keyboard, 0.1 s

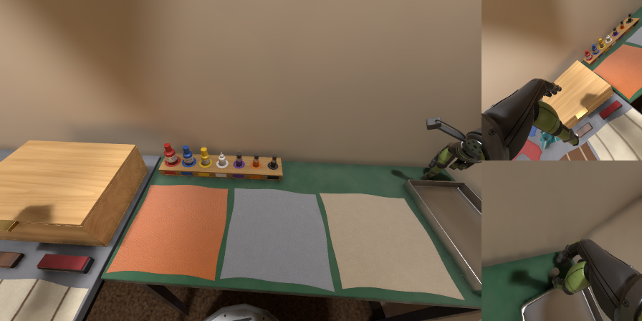R 602 445 407, 0 100 5, 76 -3 65, 30, tips 15 24 124, 24 69 125, 6 69 125, -10 40 66, -21 39 59. L -487 180 151, 0 100 -1, -21 -1 -98, 96, tips 15 12 123, 21 -106 124, 4 -106 125, -13 -107 122, -28 -104 102. Base. Head -8 45. Camera 493, 0 71 71, 100 0 0

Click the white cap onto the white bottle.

R> f5 x1
